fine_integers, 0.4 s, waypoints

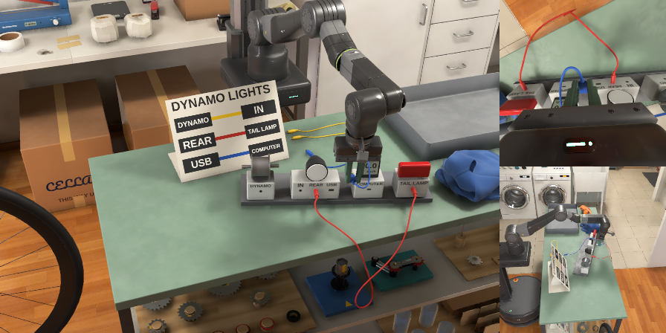R 793 -31 130, -10 3 -99, -29 -96 0, 16. Base. Camera 1861 -657 1041, -77 25 -59, 32 95 -1
79320,-3095,13043,-30915,4644,1630,1601,0,0,0

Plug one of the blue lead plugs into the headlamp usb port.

79002,-3401,7195,-30814,4757,1710,675,-16,0,3
